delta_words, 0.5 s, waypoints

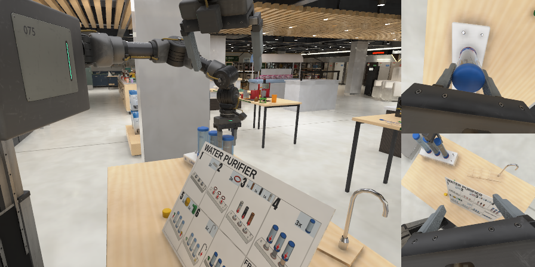R 47 -7 486, 22 86 46, 91 0 -42, 110. L 112 320 1023, 0 100 0, -90 0 -43, 57. Base. Camera 480, 0 26 97, 100 0 0

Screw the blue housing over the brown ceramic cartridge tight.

R left 1 tipaway 0 L left 1 cw 2 open 14 B500500500
